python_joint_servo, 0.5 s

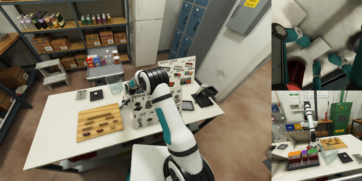R joints -27 53 89 0 37 15, 582 263 5, 0 0 -100, 98 19 0, 48, tips 0 -32 133, 112 -37 129, 18 26 133, -19 26 133, -113 -37 129. Torso joints 771. Base. Camera 21 194 854, 65 4 -76, 7 -100 0
arm.servo_j([-0.463, 0.934, 1.558, 0.008, 0.649, 0.270])
arm.gripper.move(0.048)
arm.move_thumb(0.000, -0.032, 0.133)
arm.move_index(0.112, -0.037, 0.129)
arm.move_middle(0.018, 0.026, 0.133)
arm.move_ring(-0.019, 0.026, 0.133)
arm.move_little(-0.113, -0.037, 0.129)
torso.move(0.771)
base.move(0.000, 0.000, 0.000)

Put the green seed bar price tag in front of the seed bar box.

arm.servo_j([-0.462, 0.943, 1.556, 0.008, 0.641, 0.270])
arm.move_index(0.113, -0.037, 0.129)
arm.move_middle(0.019, 0.026, 0.133)
